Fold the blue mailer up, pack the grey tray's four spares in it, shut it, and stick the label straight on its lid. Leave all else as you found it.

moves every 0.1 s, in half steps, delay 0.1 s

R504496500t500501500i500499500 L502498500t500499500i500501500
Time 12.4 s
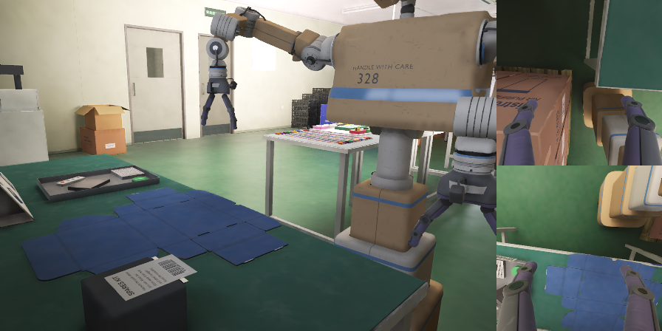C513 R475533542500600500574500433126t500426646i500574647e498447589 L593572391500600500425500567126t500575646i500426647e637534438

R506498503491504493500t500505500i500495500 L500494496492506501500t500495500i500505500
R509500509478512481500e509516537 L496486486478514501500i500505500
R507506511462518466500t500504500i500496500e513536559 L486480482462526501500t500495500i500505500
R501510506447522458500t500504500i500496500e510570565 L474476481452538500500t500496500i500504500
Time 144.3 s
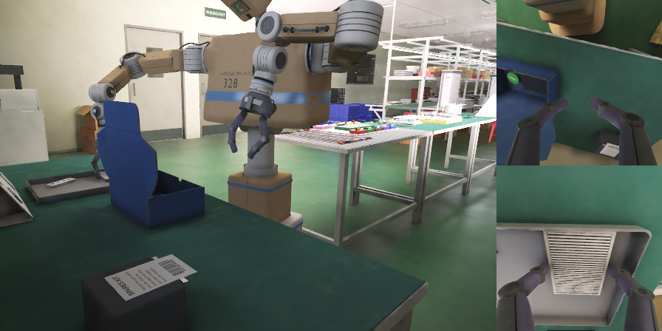C513 R371585575514597482579500562082t500448647i500547647e383483625 L497542470472596490581517444034t500525646i500475647e559471449

R502452500t500516499i500478498
R502426500
R508418497t500516499
R517426490
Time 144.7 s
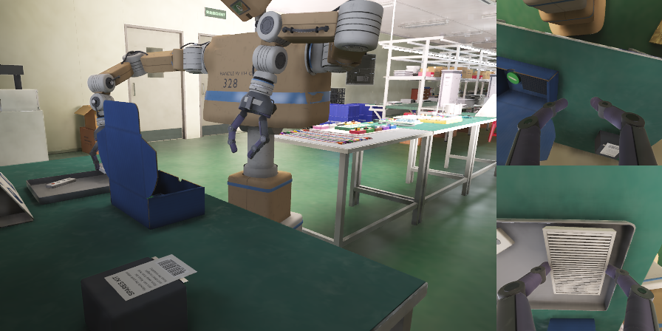C513 R371575575513597482579501562081t500449646i500547647e385482629 L497542470472596490581517444034t500525646i500475647e559471449

R545438468
R572456445
R598470424502498498500
R611482414500496498500e471482427 Le498500502
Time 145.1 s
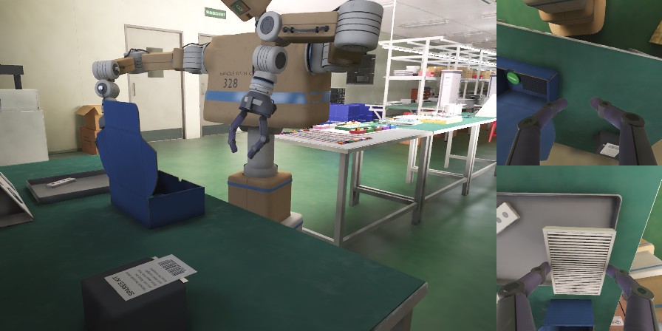C513 R381564567513597482579501562081t500449646i500547647e385480629 L497542470472596490581517444034t500525646i500475647e559471449

R614488412
R614488412500496500500
R616490411
R616490407500498498500
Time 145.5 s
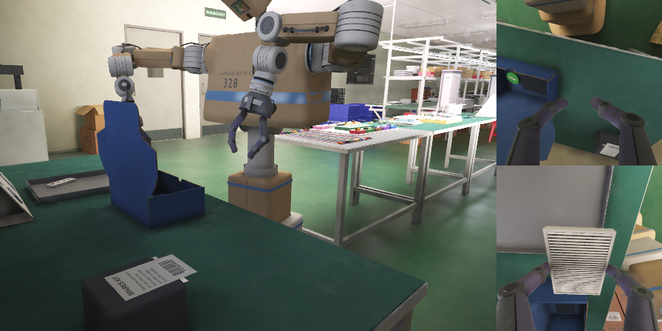C513 R404562548513598483577501564081t500449646i500547647e379476612 L497542470472596490581517444034t500525646i500475647e559471449

R609490402498498498500e510486346
R596492398498498498500e524486350
R579494388500498498500e537490359
R566496377500498498500e552500367
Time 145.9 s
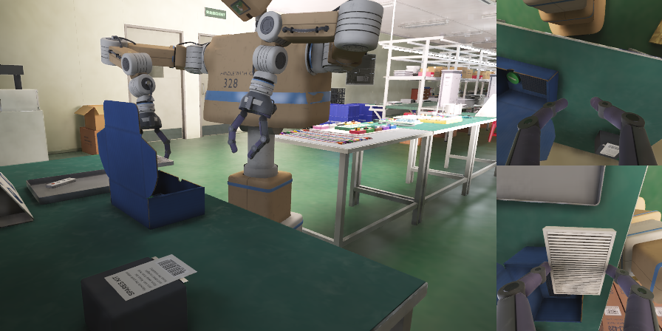C513 R425561528514598483576500565081t500449646i500547647e380474581 L497542470472596490581517444034t500525646i500475647e559471449

R551498369e558500382
R544500364498498500500
R538500362
R535500369498498500500
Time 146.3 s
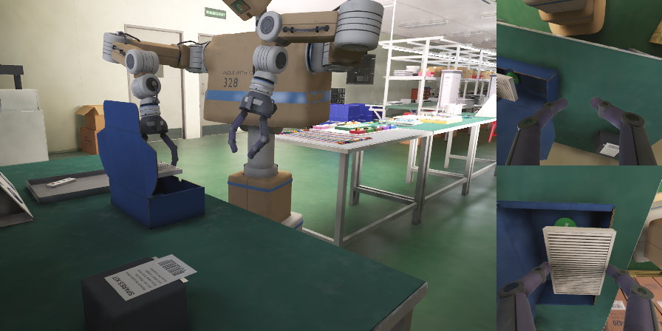C513 R435561500515598484575499566081t500449646i500547647e393473555 L497542470472596490581517444034t500525646i500475647e559470449

R522498419
R509498471
hold
R495496505496500500500
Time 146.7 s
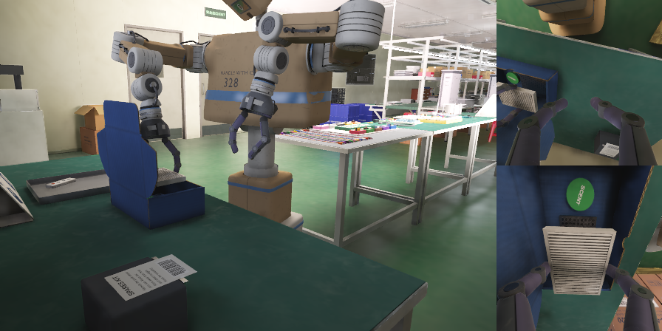C513 R439562486515598484575499566081t500449646i500547647e405474542 L497542470472595490581518444034t500525646i500475647e559470449

hold
R498498502
R500502502
R500524502
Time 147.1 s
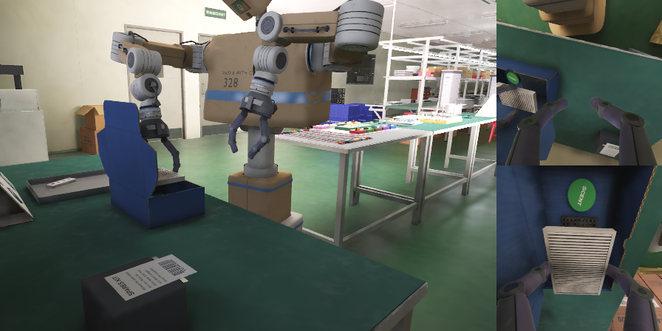C513 R439562486515597483575500566081t500449646i500547647e404474543 L497542470472596490581518444034t500525646i500475647e559470449

R498546502
R498558502
R498558502
R500556502
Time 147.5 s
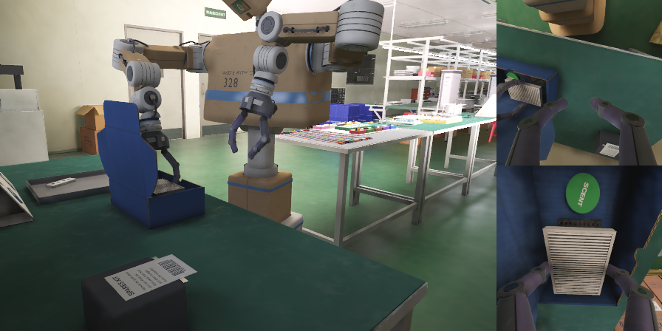C513 R439572486515597483575500567081t500449646i500547647e405480542 L497542470472596490581518444034t500525646i500475647e559470449

R500552502
R498538502
R498524502
R500512502
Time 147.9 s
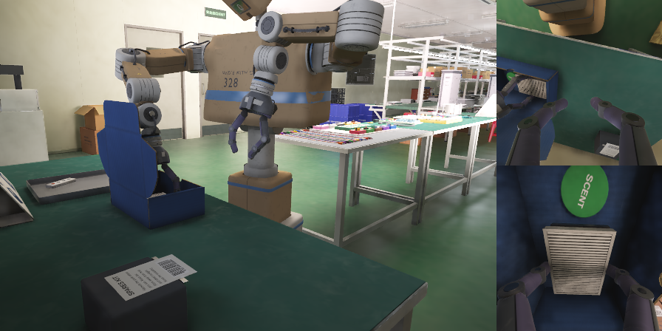C513 R438582485515597483575500567081t500449646i500547647e407487541 L497542470472596490581518444034t500525646i500475647e559470449

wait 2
R500496504500500500500t500512500i500483499
Rt500504500i500494500
R500494502t500499500i500501500
R502488502t500497500i500503500
R502456504t500495500i500505500
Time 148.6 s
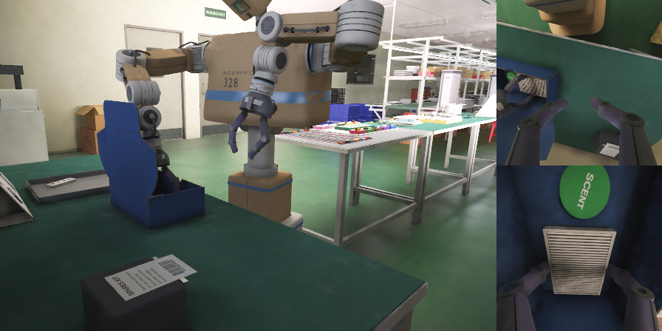C513 R438582485515597483575500567083t500448646i500548647e407488541 L497542470472596490581518444034t500525646i500475647e559470449

R502422504t500492500i500510500
R502402504t500495500i500508500e490436503
R503406506t500499500i500505500e495436505
R501436506
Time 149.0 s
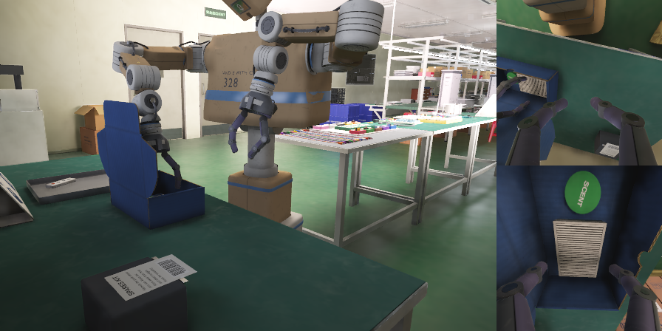C513 R439570486515597482575500566099t500441646i500557647e405480542 L497542470472596490581518444034t500525646i500475647e559471449

R500472504
hold
hold
hold
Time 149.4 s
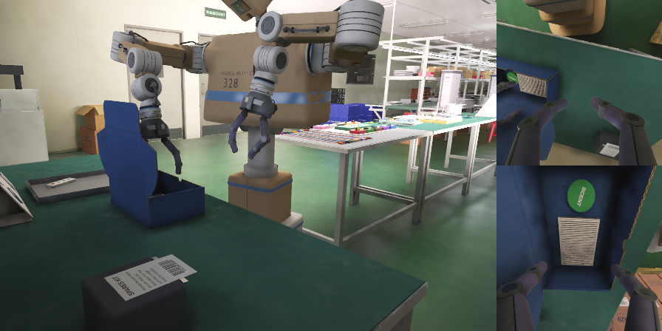C513 R439562486515597483575500566099t500442646i500558647e404474543 L497542470472596490581518444034t500525646i500475647e559471449

hold
R500498504
hold
R500498504
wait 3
R486496554500510500500t500514500i500489500
R473494606500520500500
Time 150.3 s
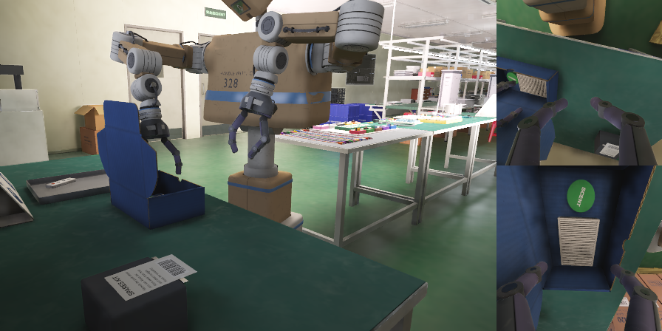C513 R439562486515597483575500567099t500442646i500558647e404474543 L497542470472596490581518444034t500525646i500475647e559471449

R464494633500524500500i500489500
R462494634500524500500i500489500
R461496628502524500500i500489500
R456496618502524500500t500503500i500489500e450494601
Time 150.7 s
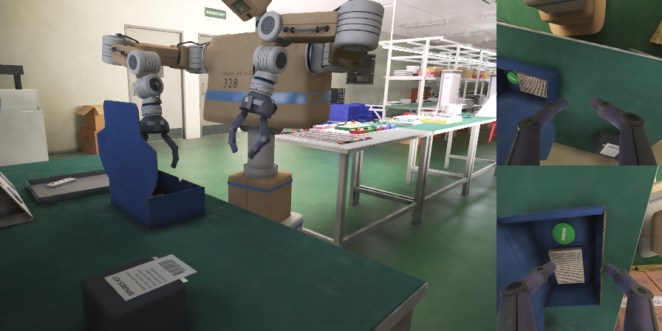C513 R432561510512597480584501554073t500456646i500545647e389475560 L497542470472595490581518444034t500525646i500475647e559471449

R438496604502528500500t500506500i500495500
R420496586502530500500i500499499
R399498565502532500500t500504500i500493499
R385498546502534500500t500504500i500498500
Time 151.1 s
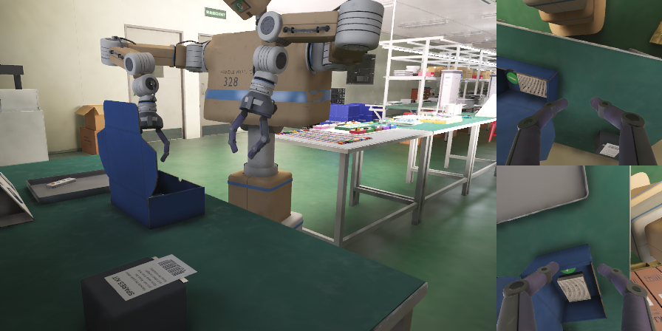C513 R419561530508597478593500537059t500461646i500536647e380474583 L497542470472596490581518444034t500525646i500475647e559470449

R376500537502534500500t500504499i500494499
R375502533500534500500t500510499i500487498
R375504531500534502500t500502500i500501500
R373506531500536502500
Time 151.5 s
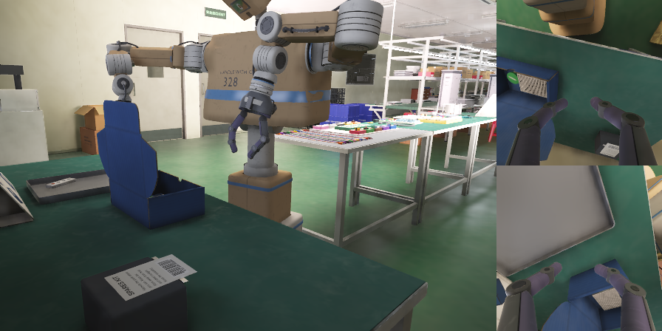C513 R394561539504597477599499514046t500466645i500529646e378476603 L497542470472596490581517444034t500525646i500475647e559470449

R375508529500536502500
R376508527500534502500t500498500
R374508527500534502500
R374510527500534502500
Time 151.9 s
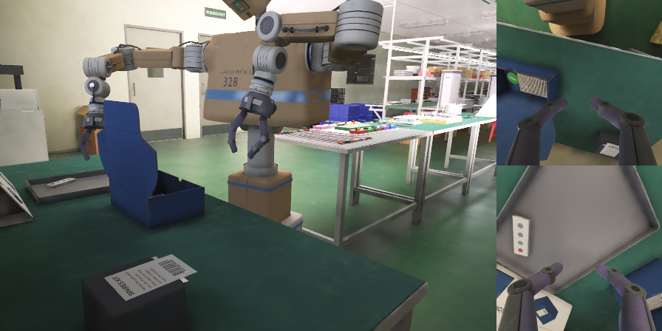C513 R367563545499597477599499489050t500466646i500533646e379478611 L497542470472596490581517444034t500525646i500475647e559470449

R372510527500536504500e494500466
R384508526500534504500
R423502515500522504500
R470498506
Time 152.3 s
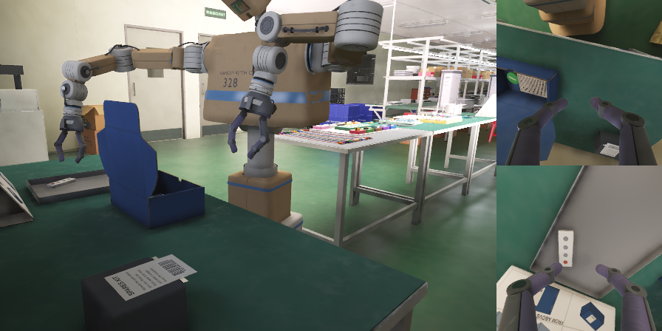C513 R341566551493597478594499465051t500465646i500533646e378478606 L497542470472596490581517444034t500525646i500475647e559471449

hold
hold
hold
hold
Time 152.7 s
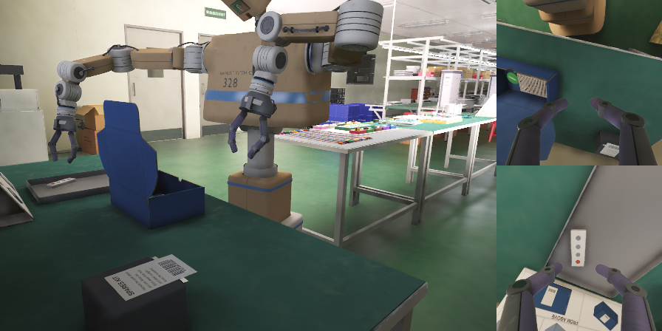C513 R337566552492597479592500462051t500465646i500533646e378478604 L497542470472596490581517444034t500525646i500475647e559471449

R506496497
R505496495
hold
hold
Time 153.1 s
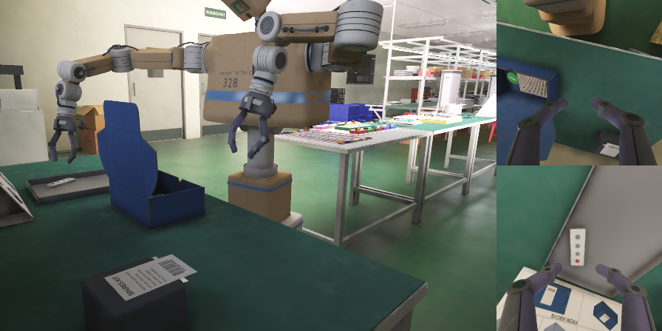C513 R337566551491597479593500462051t500465646i500533646e378478604 L497542470472596490581517444034t500525646i500475647e559471449

R504496502
hold
R502504498t500501500i500498500
R499526490t500505499i500492499
R496546484500498500500t500501500i500498500
R496556480t500506499i500491498
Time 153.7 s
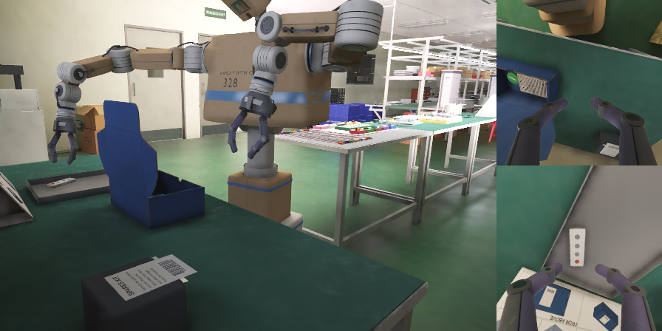C513 R337569550491597479592500462048t500467646i500531646e378480602 L497542470472596490581517444034t500525646i500475647e559471449

R496552482t500500501i500502501
R499542490
R502530498
R504526502
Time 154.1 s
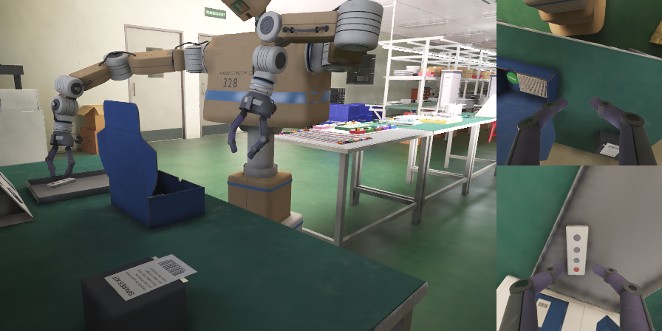C513 R336580547492597479593500463043t500469646i500529646e378486595 L497542470472596490581517444034t500525646i500475647e559471449

R504522502
hold
R502500500
hold
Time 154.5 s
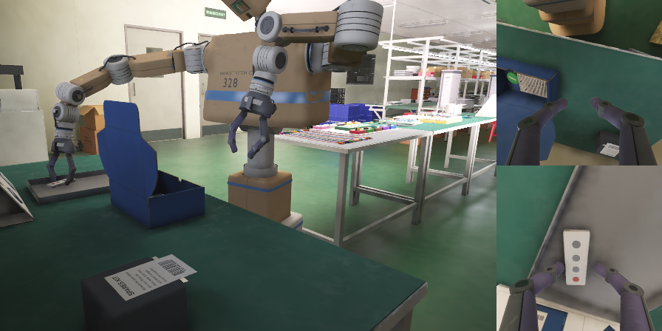C513 R336585547492597479593500463045t500468646i500531647e379489593 L497542470472596490581517444034t500525646i500475647e559471449

hold
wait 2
R504494503
hold
hold
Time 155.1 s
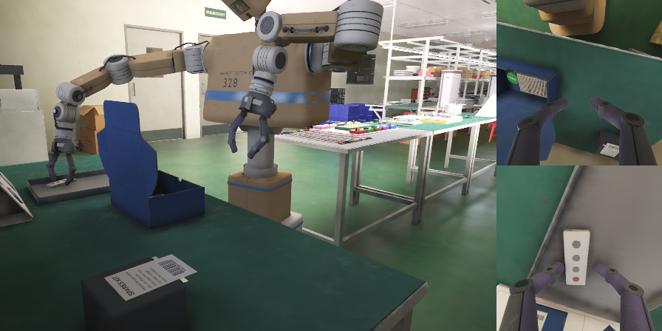C513 R336585547492597479593500463045t500468646i500531647e379489593 L497542470472596490581517444034t500525646i500475647e559471449

hold
Rt500510500i500490500
R502498502t500512500i500488500
R502500502t500513500i500487500
R504500502t500502499i500497499
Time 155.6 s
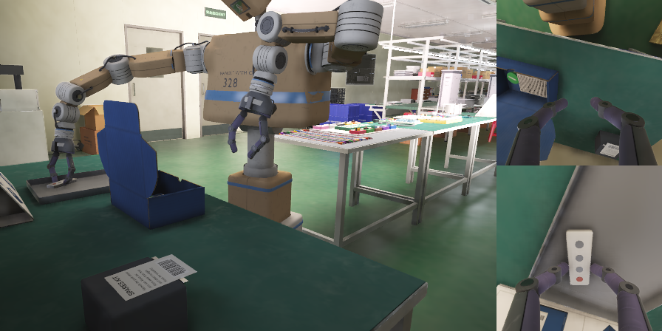C513 R336585547492597479593500463031t500476647i500524647e379488593 L497542470472596490581517444034t500525646i500475647e559471449

Rt500505497i500489496
R504502502t500510495i500482493
R504498502t500513495i500480492
R504488502t500514496
R502460502i500481493
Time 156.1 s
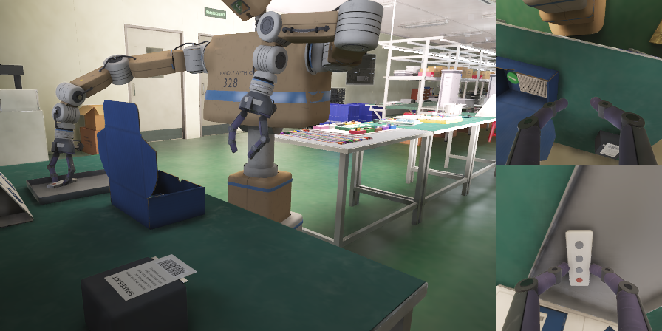C513 R336585547492597479593500463029t500477646i500523646e379489593 L497542470472596490581517444034t500525646i500475647e559471449

R502430500
R508416499500498500500
R518418500
R542432497500490500500
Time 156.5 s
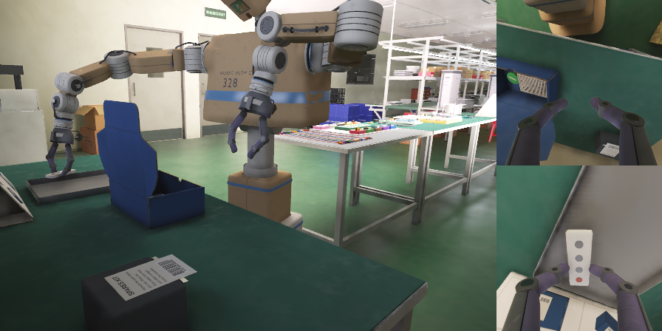C513 R336574547492597479593500463029t500477646i500522646e378483597 L497542470472596490581517444034t500525646i500475647e559471449

R571448491500480500500e502470532 Le498502502
R607466485502470500500
R629480482502466498500
R641486481500462498500
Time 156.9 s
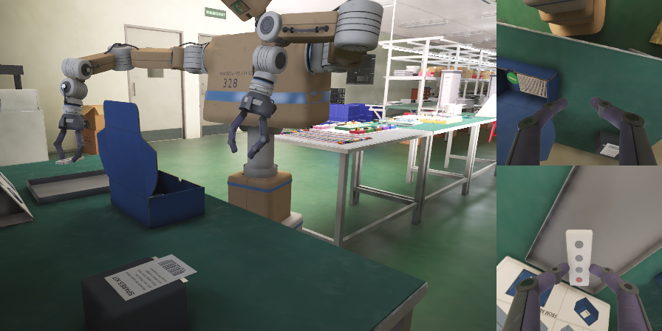C513 R349564545494597478597501475029t500477646i500522646e378477605 L497542470472596490581517444034t500525646i500475647e559471449

R641488481500462498500
R643488481500462498500
R640490479500462498500
R642492477500460498500e496490450 Le500502500
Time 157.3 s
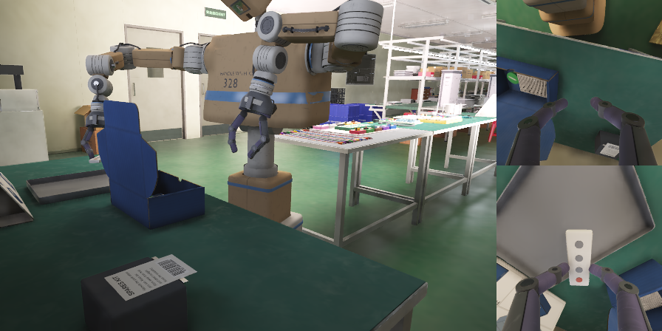C513 R377561541499597477600501501029t500477646i500522646e379477608 L497542470472596490581517444034t500525646i500475647e559471449

R642494473502462498500
R641494469502462498500
R637496463502462498500
R625498449500464498500
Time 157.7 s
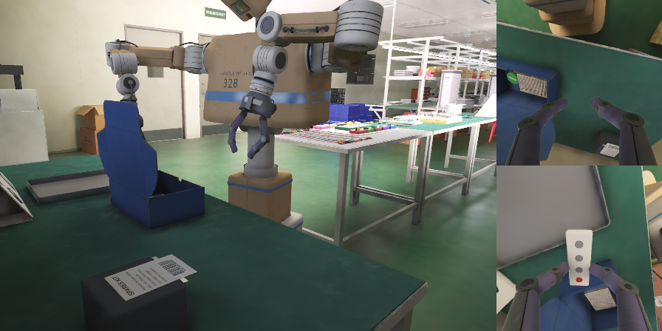C513 R405560536505598478596501527029t500477646i500522646e378475595 L497542470472596490581517444034t500525646i500475647e559471449

R608500431500466496500e529494376
R582500408500472498500
R563500390500476498500
R552500377500478498500
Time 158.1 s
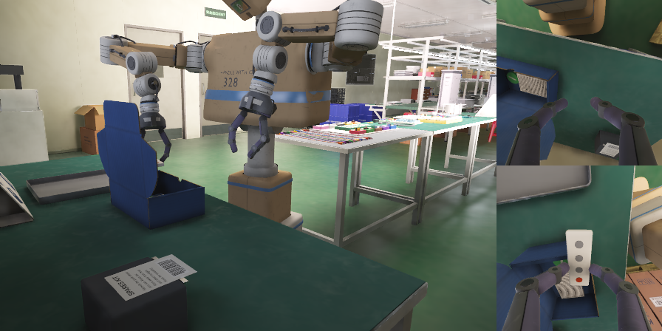C513 R427561522511598481587500549029t500477646i500522646e384473570 L497542470472596490581517444034t500525646i500475647e559470449

R543500370498478500500
R540500366498480500500
R537500375498482500500
R524498418498488500500
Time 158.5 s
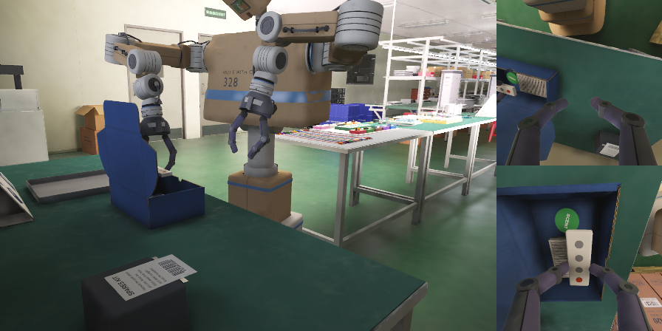C513 R437562495514598483578499562029t500477646i500522646e398475548 L497542470472596490581517444034t500525646i500475647e559470449

R507496471
hold
R497496504496500500500
R498498502
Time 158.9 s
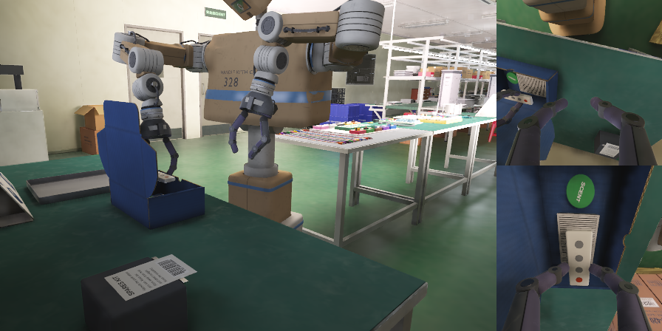C513 R440562485515598484575500566029t500477646i500522646e406475541 L497542470472595490581518444034t500525646i500475647e559470449

hold
R500502502
R500526502
R498552502
